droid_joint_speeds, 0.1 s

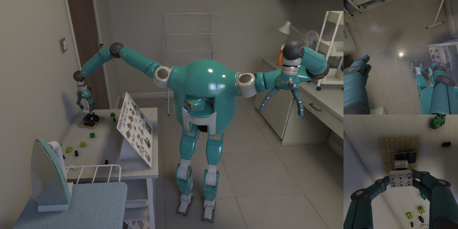R joints 66 125 -112 72 -30 55 21, 133 -768 863, 0 2 -100, -8 100 2, 42, tips 0 -29 145, 12 29 146, -12 30 146. L joints 86 114 -28 117 -61 102 -52, 359 379 1152, 22 0 -97, 0 -100 0, 126, tips 0 75 145, 12 -74 147, -12 -74 147. Torso joints 427. Base. Camera 1305 214 1618, -83 -27 -49, -30 95 -1

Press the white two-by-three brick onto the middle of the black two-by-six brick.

[-0.08, 0.09, 0.10, 0.26, -0.09, -0.13, 0.20, 0.79, 0.000, 0.000, 0.000, 0.000, 0.000, 0.000, 0.000, 0.000, 0.000, 0.00, 0.00, 0.00, 0.00, 0.00, 0.00, 0.00, 0.00, 0.000, 0.000, 0.000, 0.000, 0.000, 0.000, 0.000, 0.000, 0.000, 0.000, 0.000, 0.000, 0.00]
